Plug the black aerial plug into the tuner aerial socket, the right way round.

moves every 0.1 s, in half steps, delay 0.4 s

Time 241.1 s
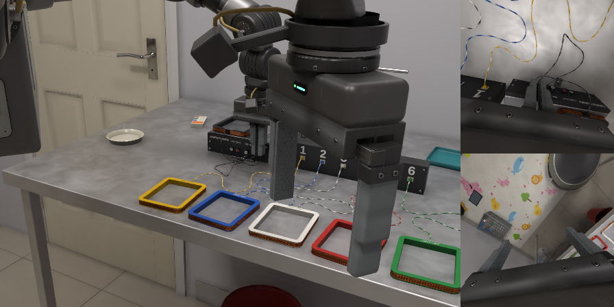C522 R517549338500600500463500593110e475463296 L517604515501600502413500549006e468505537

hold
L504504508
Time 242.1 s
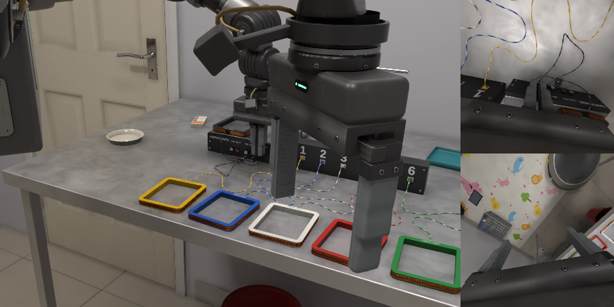C522 R517549339499600500463500593110e476463297 L517604515501600502413500549006e468504537

hold
L498502494502500500500
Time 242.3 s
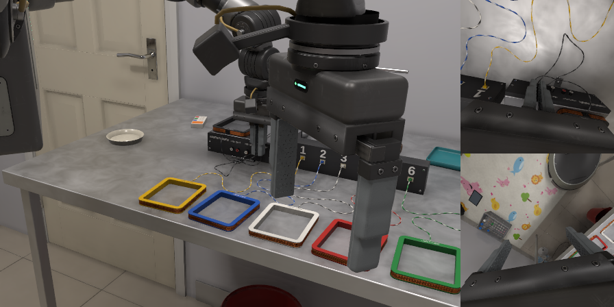C522 R517549339499600500463500593110e475463296 L517604515502600502413500549006e468504537

hold
hold
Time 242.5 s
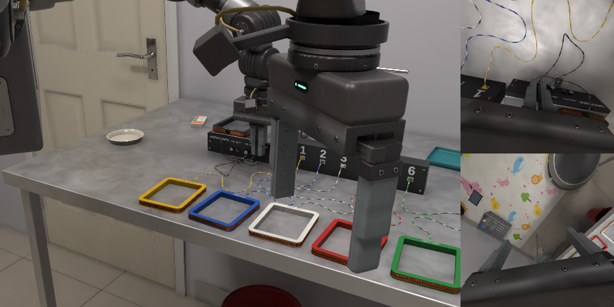C522 R517549339499600500463500593110e475463296 L517604515502600503412500548006e469504537

hold
hold
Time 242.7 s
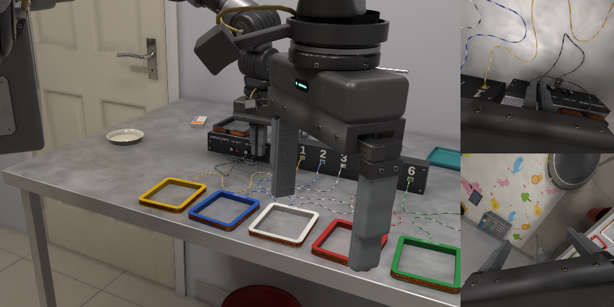C522 R517549340499600500463500593110e475463296 L517604515502600503412500548006e469504537

L496500492
L495500490
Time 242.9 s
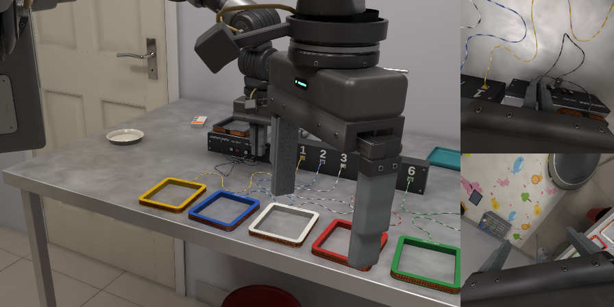C522 R517549340499600500463500593110e474464295 L517604515502600503412500548006e469503536

hold
hold
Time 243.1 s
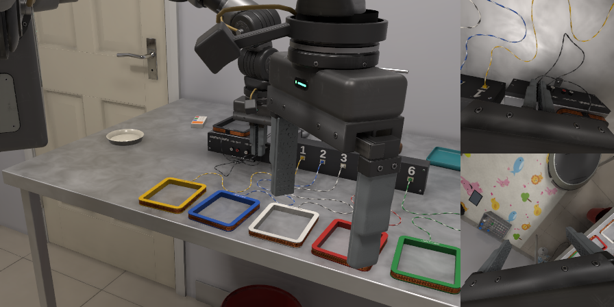C522 R517549340499600500463500593110e474465294 L517604515502600503413500548006e469503536

L496500492
hold
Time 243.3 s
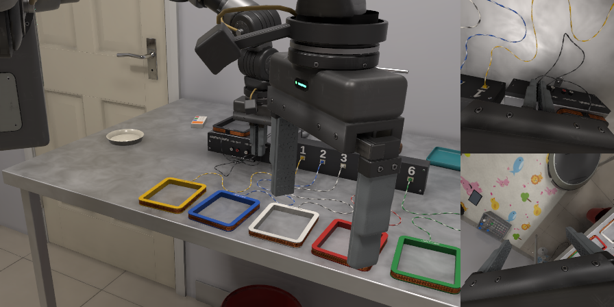C522 R517549340499600500463500593110e473466293 L517604515502600504412500548006e469503535

hold
L496500494
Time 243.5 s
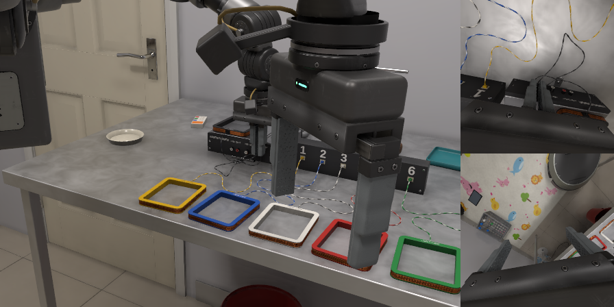C522 R517549340499600500463500593110e473467293 L517604515502600504412500548006e469502535

hold
hold
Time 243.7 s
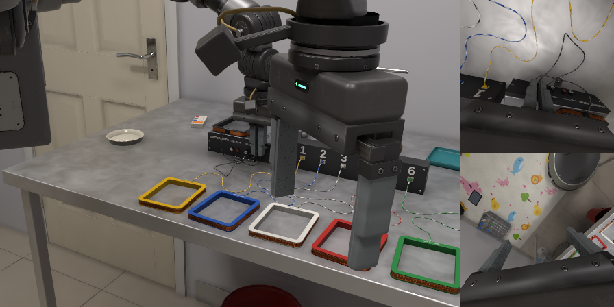C522 R517549340499600500463500593110e473467293 L517604515502600504412500548006e469502535

L498500494
L498500496500500500510
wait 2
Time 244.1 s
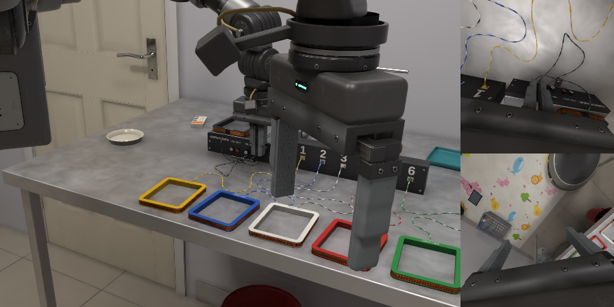C522 R517549340499600500463500593110e473467293 L517604515502600504412500548006e469502535

hold
L500498496
L498488492
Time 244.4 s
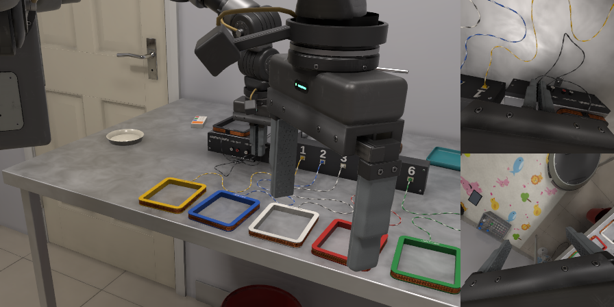C522 R517549340499600500463500593110e473467293 L517604515502600504413500548013e469502535

L493476486
L489458483
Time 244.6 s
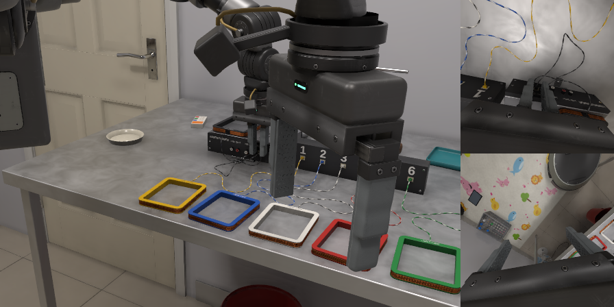C522 R517549340499600500463500593110e473467293 L517604515502600504413500548016e469502535

L489442479500500500524
L489422477
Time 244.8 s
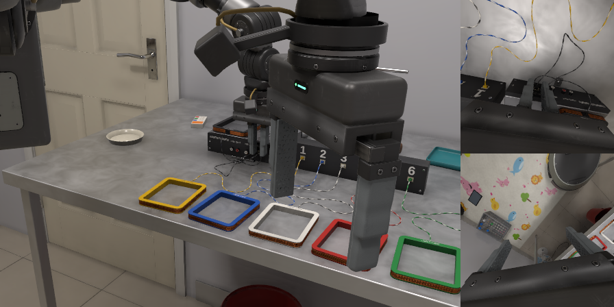C522 R517549340499600500463500593110e473467293 L517603515502600504413500548016e469502535

L486412473
L487420477
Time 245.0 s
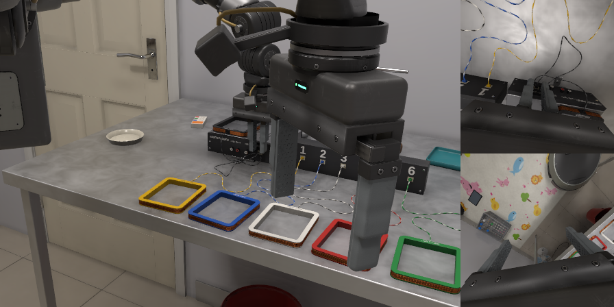C522 R517549340499600500463500593110e473467293 L516599514502600504413500548016e469499535

L489440481e483460511
L493466486
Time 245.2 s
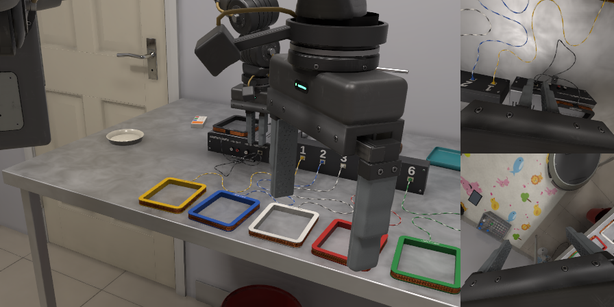C522 R517549340499600500463500593110e473467293 L515592512503600504413500549031e468494536

hold
hold
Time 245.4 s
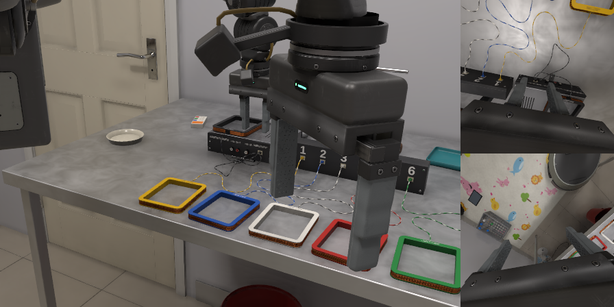C522 R517549340499600500463500593110e473467293 L514583510503600504413501549040e467488535

hold
hold
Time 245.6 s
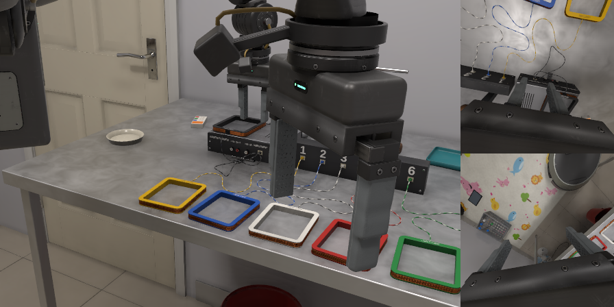C522 R517549340499600500463500593110e473467293 L513579509503600504413500549040e466484535

hold
hold
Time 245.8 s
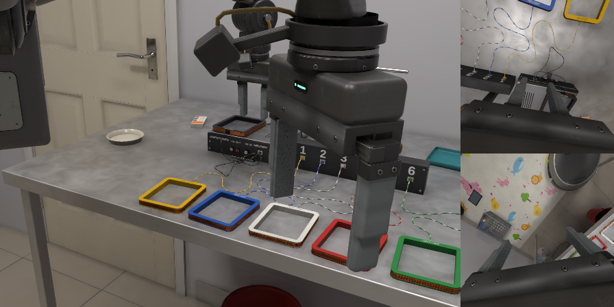C522 R517549340499600500463500593110e473467293 L514579508502600504413500549040e466484534

hold
hold
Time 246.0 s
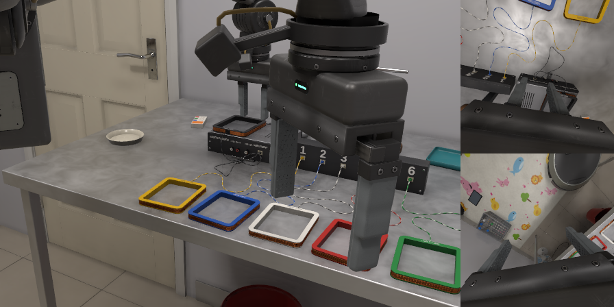C522 R517549340499600500463500593110e473467293 L514579509502600504413500549040e466484534

hold
hold
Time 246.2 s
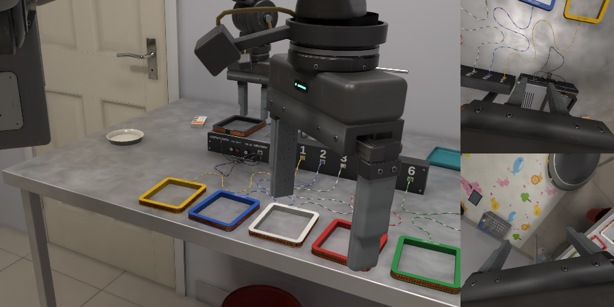C522 R517549340499600500463500593110e473467293 L513579509502600504413500549040e466484534

hold
hold
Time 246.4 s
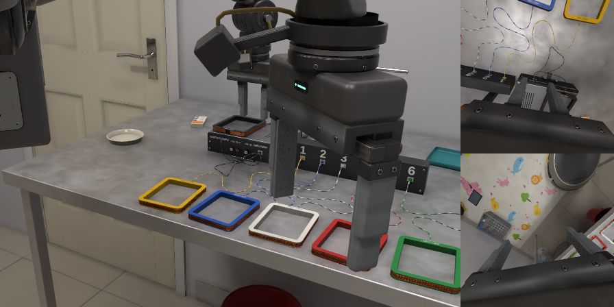C522 R517549340499600500463500593110e473467293 L514579509502600504413500549040e466484534

hold
hold
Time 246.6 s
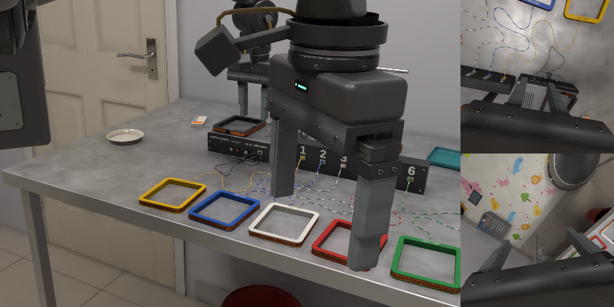C522 R517549340499600500463500593110e473467293 L514579509502600504413500549040e466484534

done
